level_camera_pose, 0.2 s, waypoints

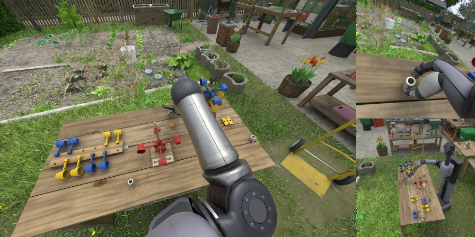R -53 605 566, -48 87 14, 28 0 96, 33, tips 13 18 104, 20 62 105, 5 63 105, -8 34 55. Base. Head -33 50. Camera 645, 0 77 64, 100 0 0
R487651392452587514528500596033t500500500i500500500m500500500r500500500 B500500500 E500500

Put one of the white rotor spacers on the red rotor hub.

R486652392452587514528500596035t500498500m500499500 E501500
